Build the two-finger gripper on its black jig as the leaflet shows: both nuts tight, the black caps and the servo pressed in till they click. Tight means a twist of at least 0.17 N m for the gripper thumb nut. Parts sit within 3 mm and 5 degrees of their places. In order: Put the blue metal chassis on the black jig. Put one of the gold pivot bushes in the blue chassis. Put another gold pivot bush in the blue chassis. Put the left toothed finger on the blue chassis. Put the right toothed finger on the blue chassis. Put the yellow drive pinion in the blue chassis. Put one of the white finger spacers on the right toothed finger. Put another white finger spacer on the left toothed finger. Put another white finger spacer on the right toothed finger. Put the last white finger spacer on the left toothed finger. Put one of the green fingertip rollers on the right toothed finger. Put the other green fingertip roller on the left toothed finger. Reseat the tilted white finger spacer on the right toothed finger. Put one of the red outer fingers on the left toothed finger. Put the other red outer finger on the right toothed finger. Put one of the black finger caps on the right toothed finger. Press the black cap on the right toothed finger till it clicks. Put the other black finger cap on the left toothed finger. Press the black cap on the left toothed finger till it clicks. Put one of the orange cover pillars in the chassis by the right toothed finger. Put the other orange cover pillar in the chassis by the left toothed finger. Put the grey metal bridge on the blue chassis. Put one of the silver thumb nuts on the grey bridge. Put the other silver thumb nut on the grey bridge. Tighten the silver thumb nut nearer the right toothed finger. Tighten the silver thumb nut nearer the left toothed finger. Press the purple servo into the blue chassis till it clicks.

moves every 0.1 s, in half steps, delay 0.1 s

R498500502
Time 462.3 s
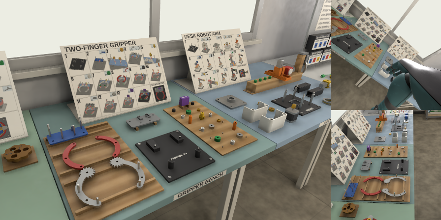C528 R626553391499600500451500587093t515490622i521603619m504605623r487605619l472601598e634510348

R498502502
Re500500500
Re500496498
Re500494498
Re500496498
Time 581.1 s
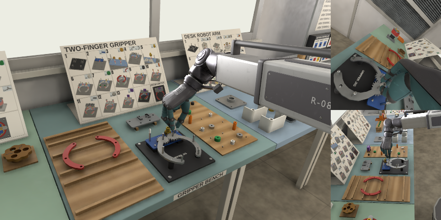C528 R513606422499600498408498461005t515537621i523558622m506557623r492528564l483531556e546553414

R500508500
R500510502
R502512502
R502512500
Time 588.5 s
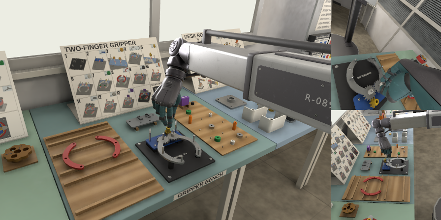C528 R506602418501600500455500411004t515538621i524559622m506556623r492528565l483531557e526550423

R489524491
hold
hold
hold
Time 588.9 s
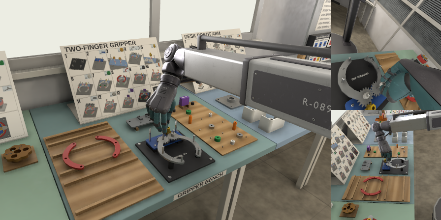C528 R504605417501600499455500411004t515538621i524559622m506556623r492528565l483531557e525552422

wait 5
R500502502498500502500
R501504504
R503506504498500500500
R502506502
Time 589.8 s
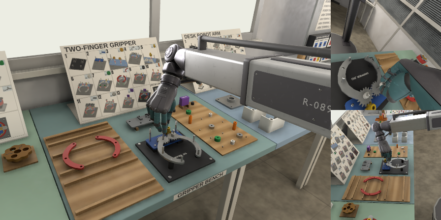C528 R504606417500600499455499411004t515538621i524559622m506556623r492528565l483531557e525553423

R500506500t500510496i498493498r500501497
R500508500
R500510502
R500498502
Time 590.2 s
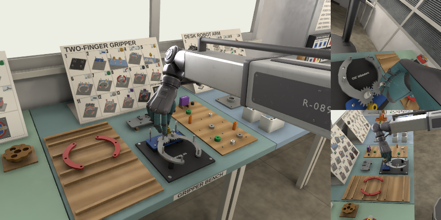C528 R504607417500600498455498411004t515538621i524559622m506556623r492529564l483531557e525554423

hold
hold
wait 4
R500502500
R500504500
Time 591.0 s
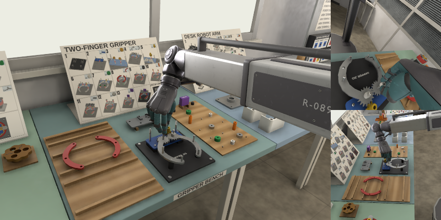C528 R504607417500600498455498411004t515538621i524559622m506556623r492529564l483531557e525554423

R500508502
R502510502
R502510502
R500510502
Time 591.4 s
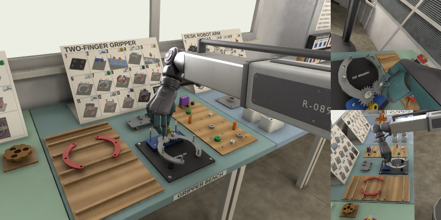C528 R504608417500600498455498411004t514538621i524559622m506556623r492529564l483531557e525556423

R500512502
R502512500
R502510502
R500508502
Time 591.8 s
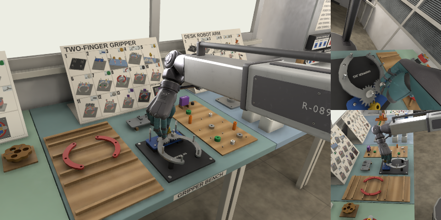C528 R504611417500600498455498411004t514538621i523558622m506556623r492529564l483531557e525558423

R500506502
hold
hold
Rt501510497i499494499m500496499
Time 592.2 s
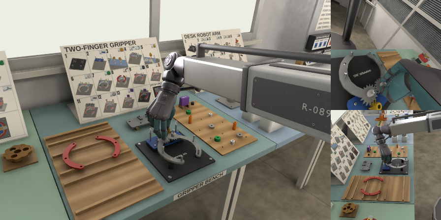C528 R504612417500600498455498411004t514538621i524559622m506556623r492529564l483531557e525558423

R502502502t500504498i499497499m500498499r500500499
Rt500499500i500500499m500500499r500499500l499500500
R500502500i500501500r499500500l499500500
R500504500t500499500i500501500m500501500r500501500l501500500
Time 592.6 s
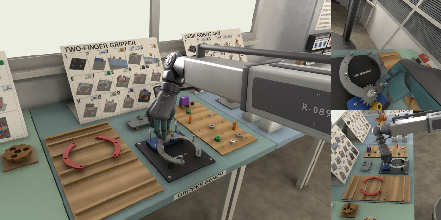C528 R504612417500600498455498411007t514537621i524559622m506557623r492528564l482531557e525559423

Ri500502500r500501500l501500500
R502500502t500498500i500502500m500502500
R502494502500502500500t500494500i500507500m500507500r500500502l500500502
R502480502500506500500t501493500i500508500m500511499r500500503l500499505
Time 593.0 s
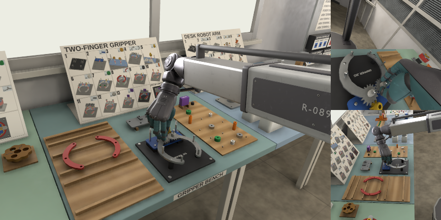C528 R504612417500600498455498411011t514535622i524562622m506559623r492529565l483531557e525559423

R506464501500512500500m500508499r500499506l500501507
R525456505500524500500m500503500r499499506l500500507
R547456508500536500500i500500501m500499501r499500505l500502508
R570468509500544500500i500499501
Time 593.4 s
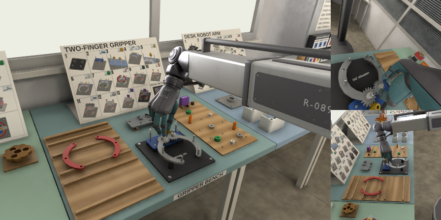C528 R508604418500600498442499418025t515529621i524569622m506568622r492528572l482531564e534551421

R584482511500548500500i500498500r500501502l500502505
R590496512500550500500r500501502l500501502
R591504514500550500500r500501502l500501502
R591504514500550498500r500501502
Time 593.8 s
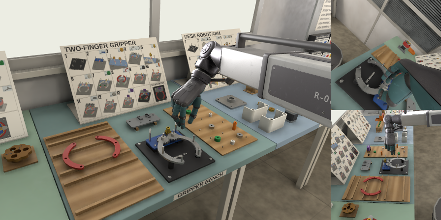C528 R527601420499600499416498445023t515529621i524567623m506567623r492530576l482532569e559549415

R591504514500550498500
R591506514502550498500
R590510512502550498500l500500501
R588518512500550498500
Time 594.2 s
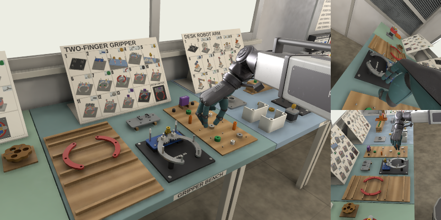C528 R547603423499600499402499482023t515529621i524567623m506567623r492531578l482533570e580550407

R582528513500548498500
R566542509500544498500t500499500
R545552506502540498500
R523548505502528498500
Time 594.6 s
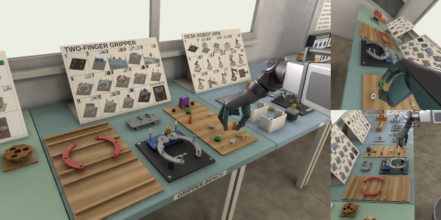C528 R563610425499600498402499518024t515528622i524567623m506567623r492531578l481533570e593557400

R508540503500518498500
R500524502
hold
hold
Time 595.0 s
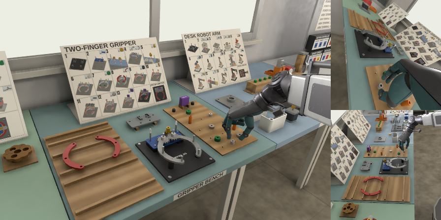C528 R566617425499600498404500529024t515528622i524567623m506567623r492531578l481533570e594561398

hold
hold
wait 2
R498512502
R498522502
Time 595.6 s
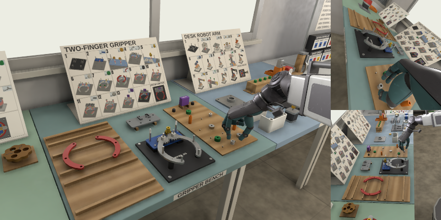C528 R566617425499600499404500529024t515528622i524567623m506567623r492531578l481533570e593562398

R498522502
R498518500
hold
hold
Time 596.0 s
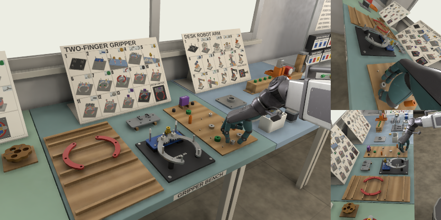C528 R565621426499600499404500529024t515528622i524567623m506567623r492531578l481533570e593565398

R500500502
hold
Rt500501500m500498499
Rt500504500i500497500m500494499
Rm500495500
Rt500504500i500496500m500496500
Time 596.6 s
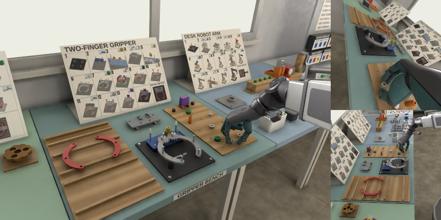C528 R565621426499600499404500529018t515531622i524565623m506562622r492531578l481533570e593565398

Rt500503501i500496500m500496501
Rt500503500i500496499m500496500
Rt500504500i500496499m500497500
Rt500505500
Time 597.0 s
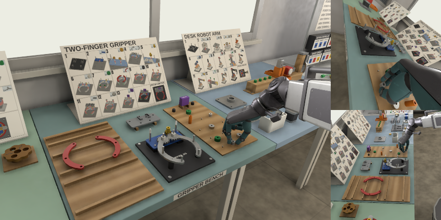C528 R565621426499600499404500529009t515534622i524560622m506558623r492531578l481533570e593565398

Ri500500501
Rt500501500i500504501
Rt501504498i499501500m500497499r500500498l501500499
Rt501509496i499498499m500494497r500499496l501499496
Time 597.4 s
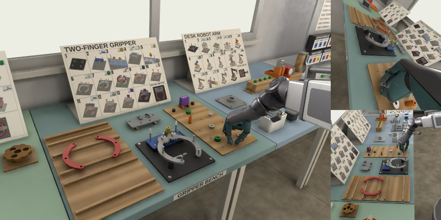C528 R565621426499600499404500529008t515537622i524562623m506557623r492531578l482533570e593565398

R498498500t501506497m500496498r500499496l502499496
R498484500t500505498i499496499m500497499r500499496l502499496
R496466501i499494499m500499500r500499496l502500496
R481448496r500499496l501499496
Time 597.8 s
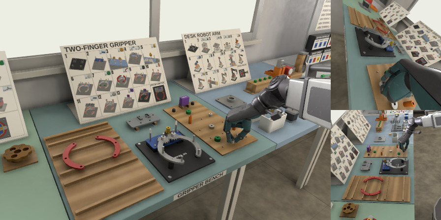C528 R565617426499600499404500529003t515540620i523563623m506553621r492530573l483531564e593561398

R464440491r500499496l501499496
R439444484t501505498r500499496l500499496
R418452477t502507498i499494499m500499500r500499496
R407464472r500499496l500500498
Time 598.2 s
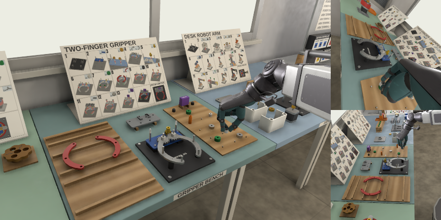C528 R552605422500600499404500529003t514540620i523562623m506553621r492528569l483530559e582551394

R406474472t502508497i499493498m500498499r500500496l500501498
R410486474i499492498
R422498478t502508497m500498500
R448514487i499491498m500499500r500501498
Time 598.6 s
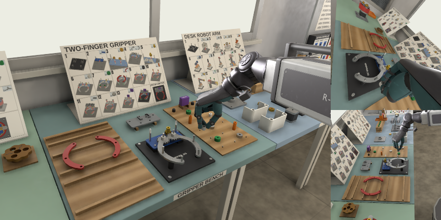C528 R533602415500600499404501529001t515541620i524562623m506551621r492528565l483531557e567548388

R473526494r500501498
R490520497t502507498i499492498m500498499r500501498
hold
hold
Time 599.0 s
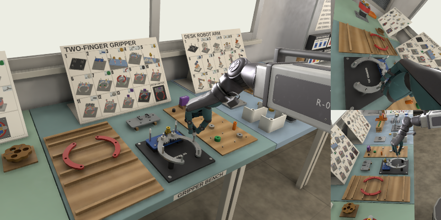C528 R529605414500600499404500529000t514541621i524561623m506549620r492529564l483531557e564551387

hold
hold
hold
R500500502
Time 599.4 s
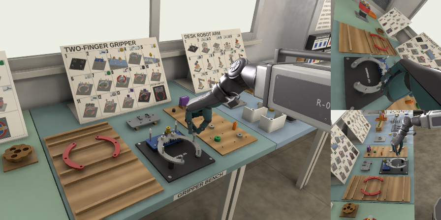C528 R529605414499600499404500529000t515540621i524561623m506549620r492529564l483531557e564551387

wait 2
R501500504t502507498
R503502506500500502500m500500501
R503504506501500504500i498493499
R503504504t502506498i499495499
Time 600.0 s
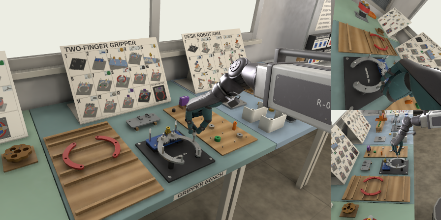C528 R530605415498600499404499529000t515540622i524561623m506549621r492529564l483531557e565552388

R500506502t502504498i499495499m500501500
R500506500t502502499i499496499m500502500r499500500l501500502
R500508500t502502499i499497499m500503501r499500502l501500504
R500508502t501502500i499498500r499500504l500500506
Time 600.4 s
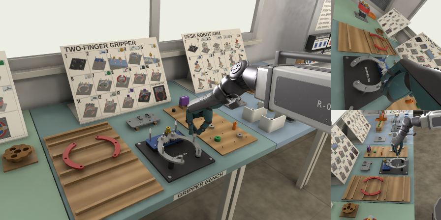C528 R530607415498600499404498529002t515539622i524561623m506551621r492529565l483531557e565553388

R500510502r500501504l500500506
R500510502t501506498i499495499m500499500
R500510502t501508497i499494499m500498499r500500498l501500500
R500510500t501506498i500496499r500500496
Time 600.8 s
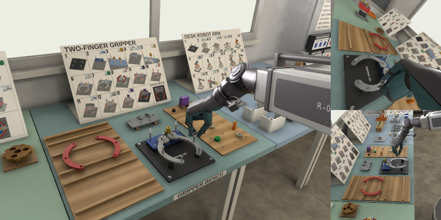C528 R530608415498600499404498529003t515539622i523561623m506552622r492530570l483531563e565554388

R500500502t501504499i500497499m500501500r500500497
Rt501503499m500502501r499500500l501500502
Rm500501501r499500501
Rr500500502l500501503
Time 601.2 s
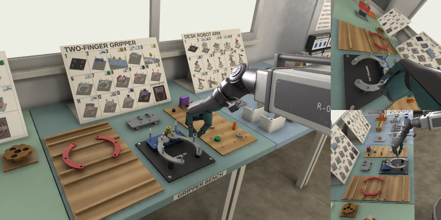C528 R530609415498600499404498529003t515538622i524561623m506552622r492530569l483531562e565554388

Rr500500501
hold
Rt501503499i499498499l501500502
R498500500r500500501
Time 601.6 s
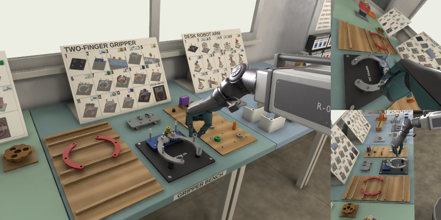C528 R530609415498600499404498529003t515538622i524561623m506552622r492530571l482531564e565554388

R498502500t501502499m500501500l501500503
R500506502i500498500r500500502
R500508502l500501503
R500510502t500505498i500496499m500499500l500501501
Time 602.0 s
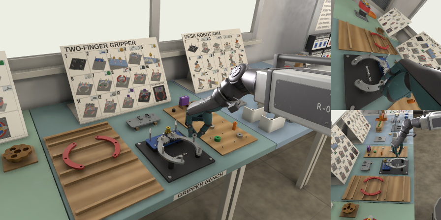C528 R530609415498600499404498529004t515538622i524562623m506552622r492530574l483531566e565555388

R500510500t500505499m500499500r500500497l501500499
R500510500i499496499l501500498
R500510502t501507498i499495499m500498499r500499496l501500497
Rr500499496l501500497
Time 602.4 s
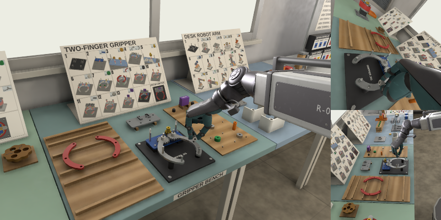C528 R530611415498600499404498529002t514539622i524561623m506551622r492530572l483531565e565557388

Rt502505498i499496499m500499500r500499496l501500497
Rt501500500i499499500m500503502r499500498l501500500
Rr499501502l500500504
Rm500502501l500500503
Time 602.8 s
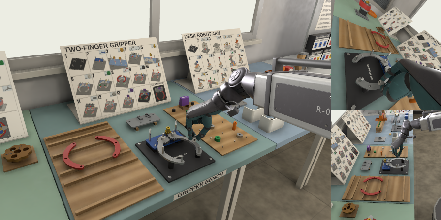C528 R530612415498600499404498529004t515539622i524562623m506552623r492529569l483531562e565557388

R498502500t500501500i500499500m500499499r501500500l500500501
R500504502t500501500m500498499r501499498l501500498
R500504502t500500499i500501500m500499499
Ri500501500m500500499r500500498
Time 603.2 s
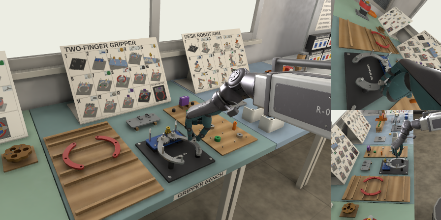C528 R530612415498600499404498529004t515538622i524562623m506552622r493529571l483531563e565557388

R500504500t500499500i500502500m500502500l500500499
R500504502t500497500i500503500m500503500
R500500502t500493500i500507500m500509500r499500502l500500502
R500496502t500491500i500508500m500513501r499500503l500500504
